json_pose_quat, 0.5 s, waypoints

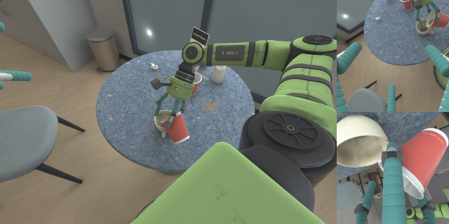R 338 -244 856, -17 63 -76, -96 -29 -2, 78. L 443 5 1147, 21 -75 -63, -96 -27 0, 102. Camera 106 -49 1305, 45 -39 -80, -66 -76 0
{"right": {"position": [0.338, -0.244, 0.856], "rotation": [0.216, -0.756, 0.554, 0.273], "gripper": 0.078}, "left": {"position": [0.443, 0.005, 1.147], "rotation": [0.261, 0.717, -0.546, 0.345], "gripper": 0.102}}

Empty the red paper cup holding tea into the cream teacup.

{"right": {"position": [0.340, -0.244, 0.855], "rotation": [0.205, -0.738, 0.569, 0.299], "gripper": 0.077}, "left": {"position": [0.442, 0.006, 1.147]}}
